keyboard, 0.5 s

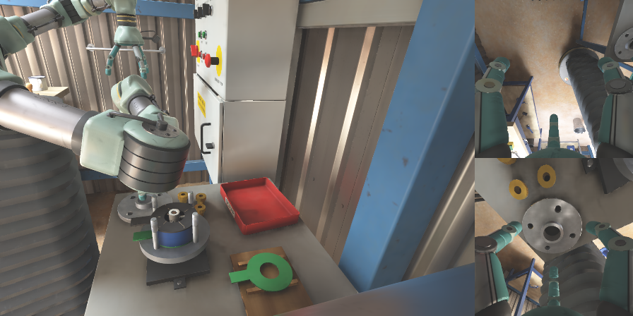R -236 372 591, 0 100 0, -72 0 -70, 111, tips 0 -64 147, 55 32 147, -55 32 147. L -372 134 954, 0 100 0, 71 0 -71, 142, tips 0 82 147, 71 -41 147, -71 -41 147. Base. Camera 462, 2 43 90, 100 -5 0

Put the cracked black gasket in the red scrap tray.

R> d52 r71 s68 e13
